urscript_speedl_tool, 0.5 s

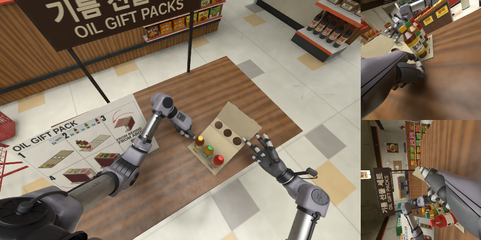R 282 554 180, -86 -41 30, 7 50 87, 0, tips 57 103 74, 31 148 91, 5 41 64, -19 139 104, -27 36 54. L 22 718 303, 13 98 -12, -88 17 44, 0, tips 33 -78 94, 27 -116 119, 5 -40 64, -11 -37 59, -27 -36 55. Base. Head 30 62. Camera 713, 0 88 47, 100 0 0

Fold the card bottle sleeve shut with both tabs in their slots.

speedl(in_tool([-0.058, -0.043, 0.028, 0.03, -0.43, -0.55]), a=5) # right
rq_move(255) # right
set_thumb([0.000, 0.000, 0.000]) # right
set_index([0.004, -0.001, -0.002]) # right
set_middle([0.000, 0.000, 0.000]) # right
set_ring([-0.004, 0.002, -0.002]) # right
set_little([0.000, 0.000, 0.000]) # right
speedl(in_tool([0.000, 0.000, 0.000, 0.00, 0.00, 0.00]), a=5) # left
rq_move(255) # left
set_thumb([0.000, 0.000, 0.000]) # left
set_index([-0.002, 0.016, 0.001]) # left
set_middle([0.000, 0.000, 0.000]) # left
set_ring([0.000, 0.000, 0.000]) # left
set_little([0.000, 0.000, 0.000]) # left
set_base([0.000, 0.000, 0.000])
set_head([0.00, 0.00])
